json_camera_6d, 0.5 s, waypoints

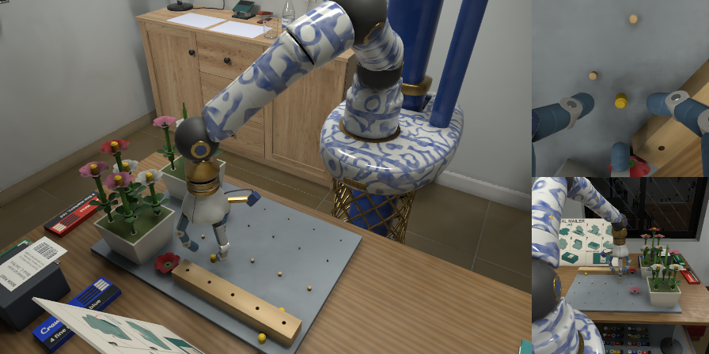R -111 137 793, 1 80 60, -43 55 -72, 52, tips 0 -34 147, 29 17 146, -30 17 147. Base. Camera 1426, -1 -80 -60
{"arm": {"position": [-0.111, 0.137, 0.793], "rotation": [0.904, 0.252, -0.345, -0.427, 0.548, -0.719], "gripper": 0.052, "thumb": [0.000, -0.034, 0.147], "index": [0.029, 0.017, 0.146], "middle": [-0.030, 0.017, 0.147]}, "base": [0.000, 0.000, 0.000]}

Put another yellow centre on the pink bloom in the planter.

{"arm": {"position": [-0.111, 0.157, 0.808], "rotation": [0.906, 0.249, -0.343, -0.424, 0.548, -0.721], "gripper": 0.037, "thumb": [0.000, -0.026, 0.147], "index": [0.023, 0.014, 0.146], "middle": [-0.022, 0.012, 0.147]}, "base": [0.000, 0.000, -0.001]}
